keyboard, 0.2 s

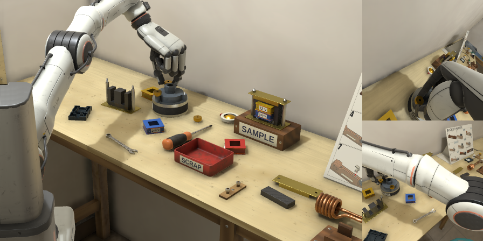R -36 714 1781, 0 100 1, 92 0 -38, 11, tips 21 42 177, 22 87 179, 9 62 105, -14 57 94, -31 55 85. Base. Camera 799, 0 43 90, 100 -1 0

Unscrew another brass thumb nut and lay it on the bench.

> q4 x11 thumb 0 10 -3 index 0 -3 -2 middle 0 0 -3 ring 0 1 -2 little 1 1 -3
